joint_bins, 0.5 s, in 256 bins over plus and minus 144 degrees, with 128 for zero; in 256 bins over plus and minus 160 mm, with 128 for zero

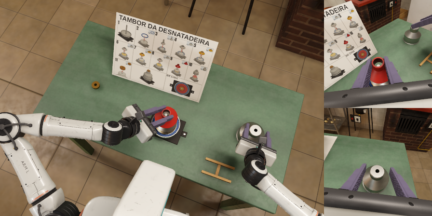R joints 113 77 -117 135 -140 69 82, 507 -338 126, 75 -15 -64, -20 -98 0, 70. L joints 115 45 -109 130 -126 43 66, 482 18 185, 60 -54 -59, -67 -74 0, 36. Torso joints 328. Camera 118 -45 1210, 35 7 -93, 22 -98 0

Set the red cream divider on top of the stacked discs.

128 128 128 128 128 128 128 139 126 128 127 128 124 128 130 52 128
